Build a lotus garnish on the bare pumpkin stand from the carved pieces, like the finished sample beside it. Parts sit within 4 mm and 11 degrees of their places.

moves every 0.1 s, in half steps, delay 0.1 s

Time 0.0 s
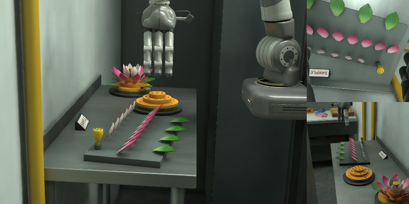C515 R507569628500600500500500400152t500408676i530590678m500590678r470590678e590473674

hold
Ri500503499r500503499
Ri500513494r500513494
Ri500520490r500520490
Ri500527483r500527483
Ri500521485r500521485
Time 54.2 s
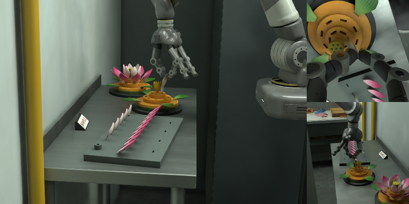C515 R517596730505600497581494442000t500486676i530609670m500510679r470608669e582479679

hold
R500506500501500502500
R500510500
R502510499
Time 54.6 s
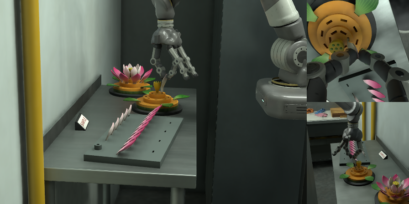C515 R517597730504600497581495442000t500486676i530609670m500510679r470608669e582479679

R502510499
R500512500
R500514500
R500510500
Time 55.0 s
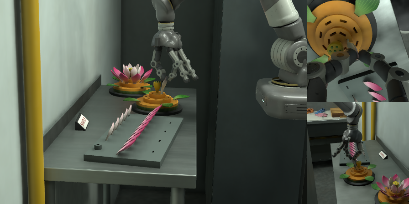C515 R517600730504600497581495442000t500486676i530609670m500510679r470608669e581480678

hold
hold
R500506500
R500510500t500503499i500505496m500495498
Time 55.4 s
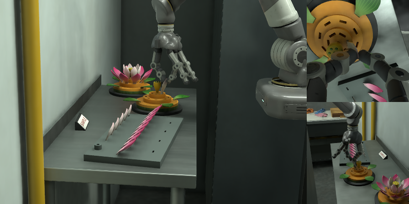C515 R518601730504600497581495442000t500486676i530609670m500510679r470608669e580480678

R500508500t500501500i500502499m500498500
R501502497t500499500i500501500m500501500
R504500496t500498500m500502500
R505498497t500496500m500503500
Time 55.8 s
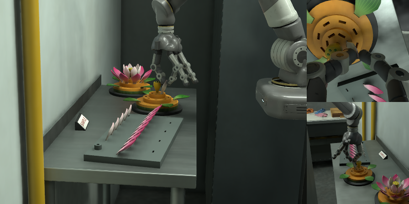C515 R518602729504600497581495442003t500485676i530609670m500511679r470608669e580480678

R505486497t500495500m500504500
R502474495t500495499i500508494m500506499r500508495
R491464482500498500500t500498499i500511491m500504499r500512492
R479460463500496500500i500509493r500512491
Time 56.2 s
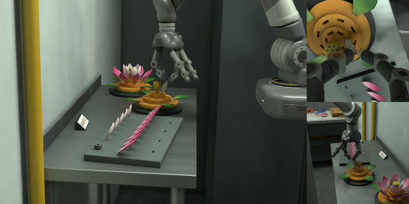C515 R517595726504600497582495443013t500480676i530612667m500517678r470618663e584479678

R458472434500488500500r500508493
R440488409500480500500i500513490
R430502397500478500500i500511491r500503497
R429508395500476500500i500509492
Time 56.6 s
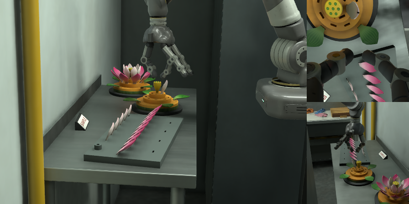C515 R504593706504600498589495455013t500481675i530622660m500517678r470624658e582480672

R431514394500474500500
R432518397498474501500i500503497
R438522408498478501500i500505496
R447526422498482501500
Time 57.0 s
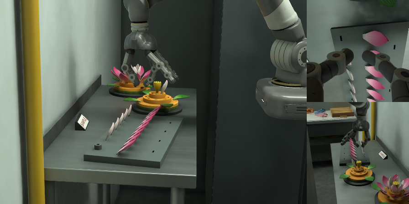C515 R489597685505600499596494472013t500481675i530624658m500517678r470624657e574486664

R461530441499488503500i500502498
R475532459499494503500
R488528481
R498522496
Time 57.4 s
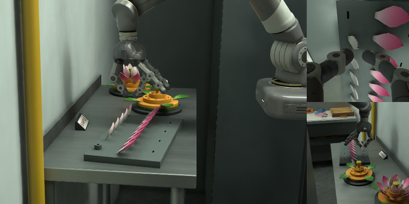C515 R485603677505600499597495476013t500481675i530625657m500517678r470624657e568491659

R501512502
hold
hold
hold
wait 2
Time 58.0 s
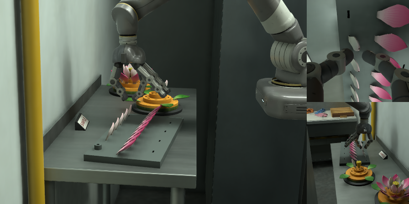C515 R485605677504600499597495476013t500481675i530625657m500517678r470624657e568491659

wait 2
R501512502
R503524501
R502530499
R502530499t500503500m500496500
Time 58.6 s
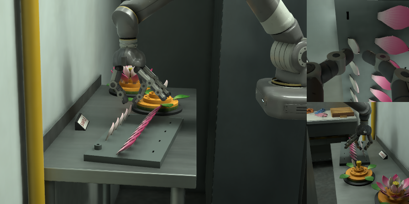C515 R485609677505600499597495476013t500481675i530625657m500517678r470624657e566492659

R501524502t500504500m500495500
R501516502m500495500
R500506500500498500500t500504500m500495500
Rt500504500m500495500
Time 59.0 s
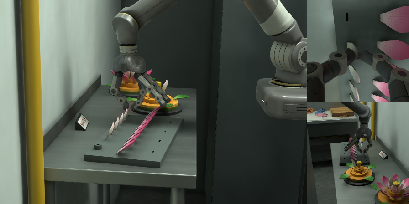C515 R485613677505600499597495477004t500485675i530625657m500512678r470624657e565494658

Rt500504501m500495500
Rt500501500m500497499
Rt500502499i500495505m500494497r500495505
R500498500t500502498i500493506r500493506
